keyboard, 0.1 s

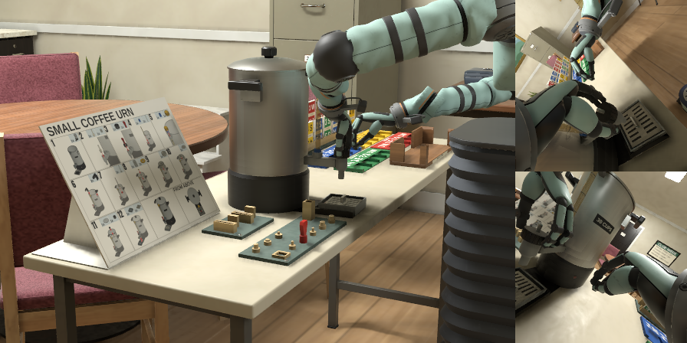R 244 416 1965, -52 84 -14, -84 -48 25, 0, tips 11 37 105, 21 40 102, 2 41 103. L 197 403 1835, 0 100 0, -32 0 -95, 45, tips 13 -10 105, 20 -68 106, 6 -68 105. Base. Camera 548, 0 24 97, 100 0 0

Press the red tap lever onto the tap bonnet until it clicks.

L> r13 s3 q1 x4 thumb -1 -3 0 index 0 3 0 middle 0 3 0
